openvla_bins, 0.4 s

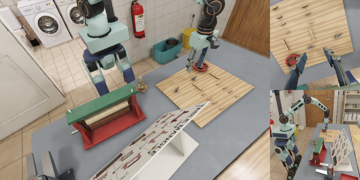R 310 -124 684, 10 65 75, -89 39 -22, 60. Base. Camera 1407, -11 -65 -75

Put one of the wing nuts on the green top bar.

143 137 148 127 122 121 112 128 128 128
